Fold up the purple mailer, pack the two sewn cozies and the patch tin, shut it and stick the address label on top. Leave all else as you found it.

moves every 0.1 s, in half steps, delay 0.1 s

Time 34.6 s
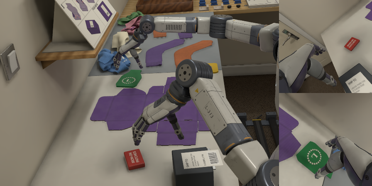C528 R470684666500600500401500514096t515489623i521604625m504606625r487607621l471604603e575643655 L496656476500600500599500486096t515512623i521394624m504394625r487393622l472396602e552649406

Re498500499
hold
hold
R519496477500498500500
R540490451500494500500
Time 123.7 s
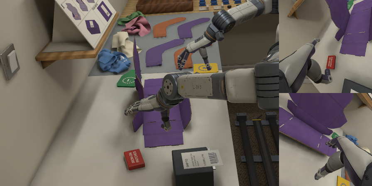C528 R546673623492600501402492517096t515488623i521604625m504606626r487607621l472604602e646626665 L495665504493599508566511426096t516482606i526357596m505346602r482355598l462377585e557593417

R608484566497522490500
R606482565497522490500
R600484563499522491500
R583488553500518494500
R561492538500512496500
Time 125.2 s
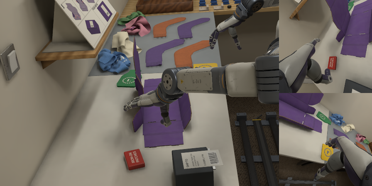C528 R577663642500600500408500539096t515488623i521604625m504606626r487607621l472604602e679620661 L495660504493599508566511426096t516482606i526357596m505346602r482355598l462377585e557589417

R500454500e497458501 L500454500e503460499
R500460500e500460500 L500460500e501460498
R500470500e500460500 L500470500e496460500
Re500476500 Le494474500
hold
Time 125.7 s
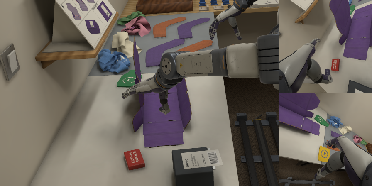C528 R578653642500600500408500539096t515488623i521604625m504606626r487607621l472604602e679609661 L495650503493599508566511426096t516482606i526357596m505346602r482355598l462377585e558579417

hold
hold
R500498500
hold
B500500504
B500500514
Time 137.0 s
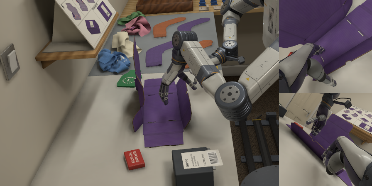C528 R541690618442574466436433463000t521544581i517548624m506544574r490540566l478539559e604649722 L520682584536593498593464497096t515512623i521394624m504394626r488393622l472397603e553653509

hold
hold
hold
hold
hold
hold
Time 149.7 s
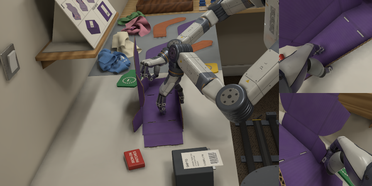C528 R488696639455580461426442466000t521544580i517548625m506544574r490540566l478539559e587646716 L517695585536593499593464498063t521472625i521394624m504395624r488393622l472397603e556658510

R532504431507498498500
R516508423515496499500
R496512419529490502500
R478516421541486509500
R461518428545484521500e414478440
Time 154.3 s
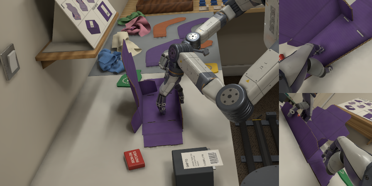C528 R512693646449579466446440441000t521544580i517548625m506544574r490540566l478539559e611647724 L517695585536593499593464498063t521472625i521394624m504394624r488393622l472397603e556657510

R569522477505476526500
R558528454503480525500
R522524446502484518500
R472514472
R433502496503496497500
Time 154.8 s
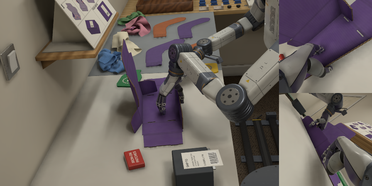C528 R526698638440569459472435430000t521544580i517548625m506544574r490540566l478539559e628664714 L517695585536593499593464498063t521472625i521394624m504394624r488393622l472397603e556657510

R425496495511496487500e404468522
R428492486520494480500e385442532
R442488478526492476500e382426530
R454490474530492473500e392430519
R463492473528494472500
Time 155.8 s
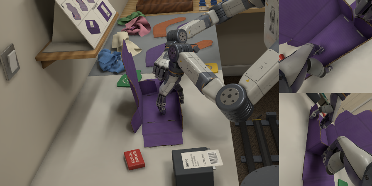C528 R507694627472595487465478409000t521544580i518547624m506544574r490540566l478539559e584649712 L517695585536593498593464498063t520472625i521394624m504394624r488393622l472397603e556657510

R515508427505496446500i499501500
R528512438490496436500
R523510462485496449500
R509504482490498475500i499502501
Ri499503501
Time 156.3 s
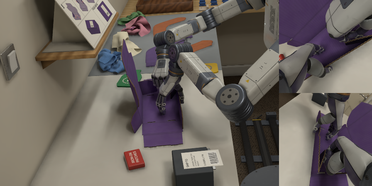C528 R513695610516598490463496407000t521544580i517548624m506544574r490540566l478539559e568651696 L517695585536593499593464498064t520473625i521394624m504394624r488393622l472397603e556657510

hold
Ri500501500
hold
Ri500499500
Ri499503501
Ri499502501
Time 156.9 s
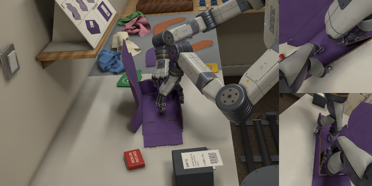C528 R513695610516598490463496407000t521544580i517550625m506544574r490540566l478539559e568652696 L517695585536593499593464498064t520473625i521394624m504394624r488393622l472397603e556657510

Ri500498499
Ri500497499
hold
Ri500499500
Ri500497499
hold
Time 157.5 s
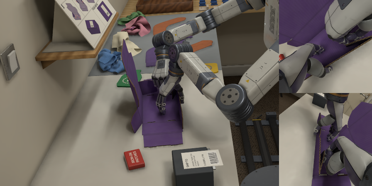C528 R513695610516598490463496407000t521544580i517549625m506544574r490540566l478539559e568652696 L517695585536593499593464498064t520473625i521394624m504394624r488393622l472397603e556657510

hold
R477500521508502524500
R462496545513504550500
R462496571509506561500
R479500584498506551500i500500499e572488574
R493500592490508526500i500501500e573480572
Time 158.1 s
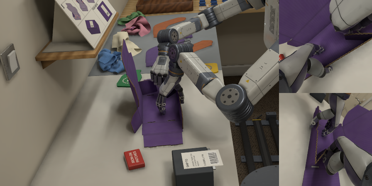C528 R507693620485599495463490408000t521544580i517546624m506544574r490540566l478539559e577649707 L517695585536593499593464498064t520473625i521394624m504394624r488393622l472397603e556657510

R502498591488514504500
R499494587484530481500
R494490579483542472500i500501501
R488488560487538478500
R492494540493528489500
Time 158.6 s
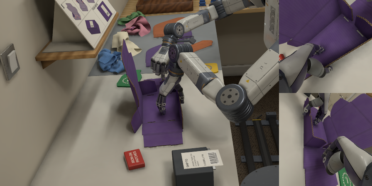C528 R507691641487598487442482420000t521544580i517548625m506544574r490540566l478539559e589644718 L517695585536593499593464498064t520473625i521394624m504394624r488393622l472397603e556657510

R492496527499522497500
R493496525501520498500e519502507
R491494524500518500500e526532495
R491494524500518500500e536576473
R494498521501514498500e532578467
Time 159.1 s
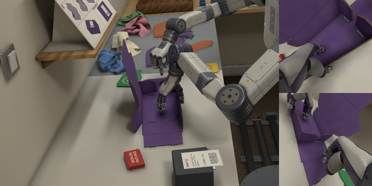C528 R507688648487598487429482432000t521544580i517548625m506544574r490540566l478539559e595649718 L517695585536593499593464498064t520473625i521394624m504394624r488393622l472397603e556657510

R494504515e519546479
hold
hold
hold
hold
hold
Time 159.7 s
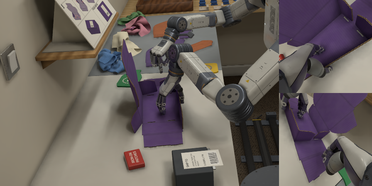C528 R507688650487598488425482436000t521544580i517548625m506544574r490540566l478539559e598655716 L517695585536593499593464498064t520473625i521394624m504394624r488393622l472397603e556657510

Rt500501504i499505501
Rt499496522i498520504
Rt496476541i497537504
Rt495452538i499547499
Rt496448522l501500500
Rt498468505
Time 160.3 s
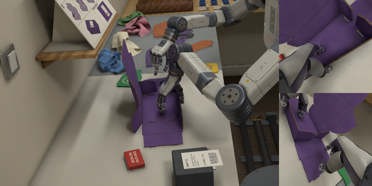C528 R507688650487598488425482436037t517514623i515588628m506544574r490540566l478539559e597655716 L517695585536593499593464498064t520473625i521394624m504394624r488393622l472397603e556657510

Rt499485498i500514496
Rt500494499
Rt500496499
hold
Ri500503499
hold
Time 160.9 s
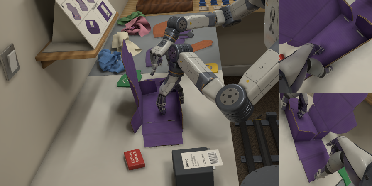C528 R507688650487598488425482436071t515488623i515604624m506544574r490540566l479539559e597655716 L517695585536593499593464498064t520473625i521394624m504394624r488393622l472397603e556657510

Rt500506501i500496501
R492506503t500516501i500488501
R490508505501502498500t500515499i500488501
R488512508503502497500t500513495i500491499
R486514510504502495500t500511489i500491490
R485514511505500493500t500511484i500488484
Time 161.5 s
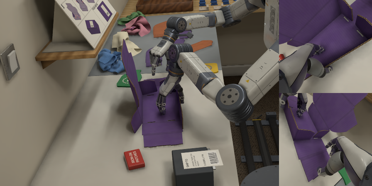C528 R506689651488599490425484436046t516506621i515590625m506544574r490540566l479539559e597655715 L517695585536593499593464498064t520473625i521394624m504394624r488393622l472397603e556657510

R485512511505500493500t500508489i501489484
R484512513505500493500t500505492i500497492
R484514513504502495500i500497496
R484514513504502495500t500504500i500497500m500500499r500500499
R485514511505502493500t500501500i500499499m500499500r500501500
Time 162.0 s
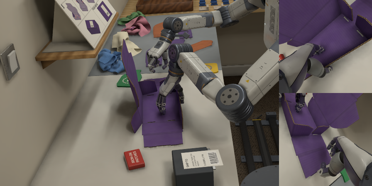C528 R503691655492600494423490437028t516517607i516577608m506544574r490540566l479539559e594655714 L517695585536593499593464498064t520473625i521394624m504394624r488393622l472397603e556657510

R485514511505500493500i500500499m500499500r500500501
R485514511505500493500t500499499m500500501r500500501
R485514511504500495500
R483512511504502495500
R485514511504502495500
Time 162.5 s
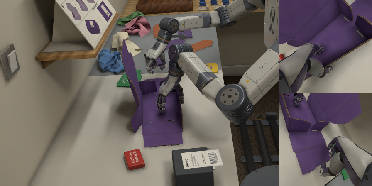C528 R502693657497600497423495436027t516518607i516576607m506543575r490540566l479539559e592655713 L517695585536593499593464498064t520473625i521394624m504394624r488393622l472397603e556657510

R484514513505502493500
R484516513505500493500
R485514511504500495500
R485514511504500495500
R485512511504502495500
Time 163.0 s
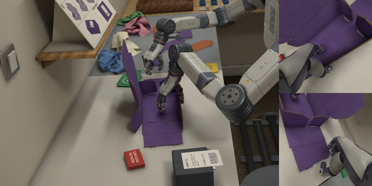C528 R499695660501600501422501437027t516518607i516576607m506544575r490540566l479539559e589655712 L517695585536593499593464498064t520473625i521394624m504394624r488393622l472397603e556657510

R485512511502502494500
R488510508502500494500
R490508505501500496500
hold
hold
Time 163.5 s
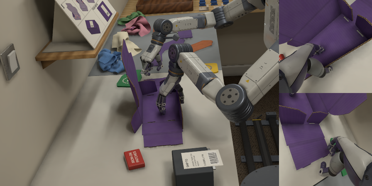C528 R498697662504600503422505438027t516518607i516576607m506544575r490540566l479539559e587654711 L517695585536593499593464498064t520473625i521394624m504394624r488393622l472397603e556657510

R496506500
hold
Ri504493504
hold
Ri504488496
Ri503487495
Ri502488494
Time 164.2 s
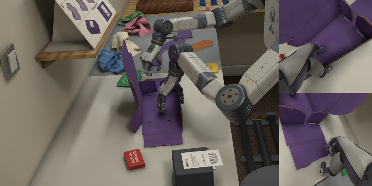C528 R498697662504600503422505438022t516518607i520566607m506544575r490540566l479539559e587655711 L517695585536593499593464498064t520473625i521394624m504394624r488393622l472397603e556657510

Ri501489493
Ri500490492
Ri499490492
Ri499492491
Ri499492491
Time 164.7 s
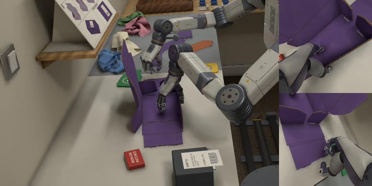C528 R498697662504600503422505438014t516518607i522549597m506544575r490540566l479539559e587655711 L517695585536593499593464498064t520473625i521394624m504394624r488393622l472397603e556657510

Ri499493492
Ri499493494
Ri499494494
Ri499494494
Ri499494494
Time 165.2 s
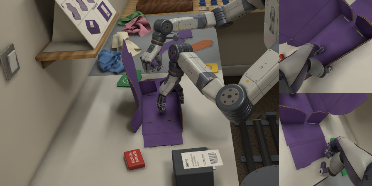C528 R498697662504600503422505438008t516518607i520538585m506544575r490540566l479539559e587655711 L517695585536593499593464498064t520473625i521394624m504394624r488393622l472397603e556657510

Ri500495495
hold
R494506500
R494524500
R493546502i500500499
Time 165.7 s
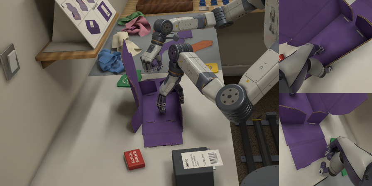C528 R498697662504600503422505438006t516518607i520533579m506544575r490540566l479539559e587655711 L517695585536593499593464498064t520473625i521394624m504394624r488393622l472397603e556657510

R493554502
R494544500
R494528493
R494514487
R493508485
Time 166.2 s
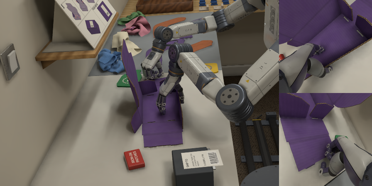C528 R498706661504600503422505438006t515518606i520533578m506544575r490540566l479539559e587658708 L517695585536593499593464498064t520473625i521394624m504394623r488393622l472397603e556657510

R495508485
R494508487
R495508490
R495504492
R494502493
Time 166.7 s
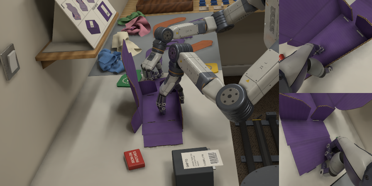C528 R498705659504600503422505438006t514517607i520533578m506544575r490540566l479539559e587658708 L517695585536593499593464498064t520473625i521394624m504394623r488393622l472397603e556657510

R495494496
R494488498
R496490500
R495500502
R495508509
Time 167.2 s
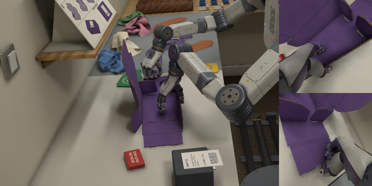C528 R498703659504600503422505438006t514517607i520533578m506544575r490540566l479539559e587657708 L517695585536593499593464498064t520473625i521394624m504394624r488393622l472397603e556657510

R495514513
R495516513
R495518507
R493514502
hold
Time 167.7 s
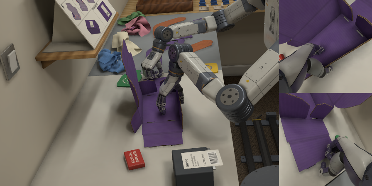C528 R498706661504600503422505438006t516517606i520533578m506544575r490540566l479539559e588658709 L517695585536593499593464498064t520473625i521394624m504394623r488393622l472397603e556657510

hold
R494508493
R494508487
R493508485
R494508487
R495506492
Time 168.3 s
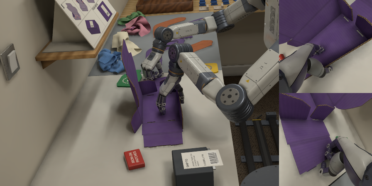C528 R498706660504600503422505438006t515518606i520533578m506544575r490540566l479539559e587658708 L517695585536593499593464498064t520473625i521394624m504394623r488393622l472397603e556657510

hold
R495496496
R495486496
R493478497
R493478495
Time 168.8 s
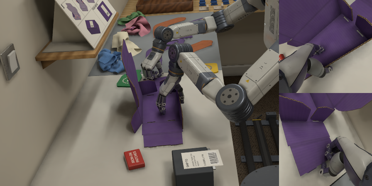C528 R498703659504600503422505438006t514517607i520533578m506544575r490540566l479539559e587658708 L517695585536593499593464498064t520473625i521394624m504394623r488393622l472397603e556657510

R494476493
R495472492
R493468489
R494466487
R495466485
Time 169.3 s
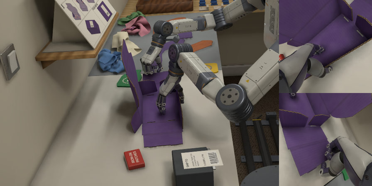C528 R498696657504600503422505438006t515517607i520533578m506544575r490540566l479539559e585655709 L517695585536593499593464498064t520473625i521394624m504394623r488393622l472397603e556657510

R494468483e487486501
R493470480
R494472481500498500500
R497466475493490508500
R497458469485480518500
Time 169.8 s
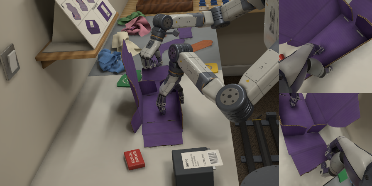C528 R498688654503600503422504437006t515517607i520533578m506544575r490540566l479539559e583653709 L517695585536593499593464498064t520473625i521394624m504394623r488393622l472397603e556657510

R500458466479472522500
R500460461475466521500
R500464460473464520500
R500468455471464519500
R499472451472466517500
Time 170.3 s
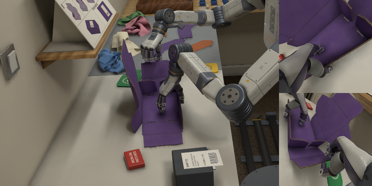C528 R499675643487597482443477421006t515517607i520533578m506544575r490540566l479539559e585655709 L517695585536593499593464498064t520473625i521394624m504394623r488393622l472397603e556657510

R499478446474470514500
R498482444477474510500
R496486443479476509500
R495490440480478507500e479528458
R494496442483480504500
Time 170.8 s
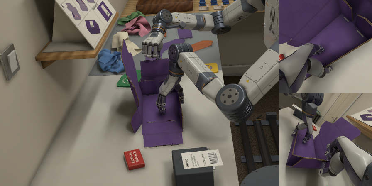C528 R500669629483590459467456417006t516517607i520533578m506544575r490540566l479539559e582660702 L517695585536593499593464498064t520473625i521394624m504394623r488393622l472397603e556657510

R495502462
R493504485496496500500
hold
hold
R493504502
